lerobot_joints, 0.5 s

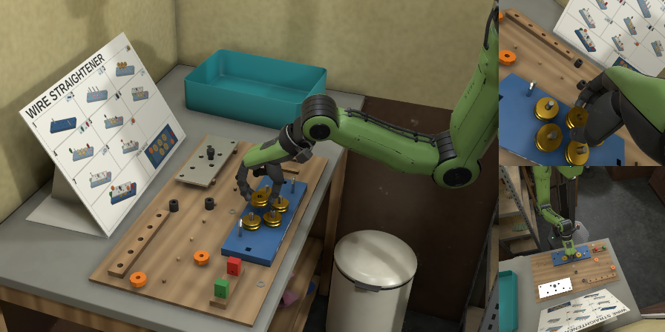R joints 2 13 113 -81 22, 484 -247 69, 0 0 -100, 95 -32 0, 31, tips 15 23 125, 24 69 126, 6 69 126, -10 43 56. Torso joints 757. Base. Camera 490 760 808, 1 -83 -55, -100 -3 2
{"j1.pos": 2.2, "j2.pos": 13.2, "j3.pos": 113.4, "j4.pos": -81.0, "j5.pos": 22.4, "grip.pos": 32, "thumb_x.pos": 14.8, "thumb_y.pos": 23.5, "thumb_z.pos": 124.6, "index_x.pos": 23.7, "index_y.pos": 69.4, "index_z.pos": 125.6, "middle_x.pos": 6.0, "middle_y.pos": 68.6, "middle_z.pos": 125.5, "ring_x.pos": -9.9, "ring_y.pos": 43.3, "ring_z.pos": 55.5, "t1.pos": 756.9, "forward.pos": 0.0, "left.pos": 0.0, "turn_left.pos": 0.0}

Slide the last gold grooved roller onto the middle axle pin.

{"j1.pos": 1.6, "j2.pos": 12.9, "j3.pos": 111.7, "j4.pos": -78.6, "j5.pos": 22.0, "grip.pos": 16, "thumb_x.pos": 16.2, "thumb_y.pos": 38.3, "thumb_z.pos": 121.6, "index_x.pos": 23.2, "index_y.pos": 60.2, "index_z.pos": 123.5, "middle_x.pos": 5.8, "middle_y.pos": 62.7, "middle_z.pos": 123.1, "ring_x.pos": -9.8, "ring_y.pos": 42.8, "ring_z.pos": 55.9, "t1.pos": 757.0, "forward.pos": 0.0, "left.pos": 0.0, "turn_left.pos": 0.0}
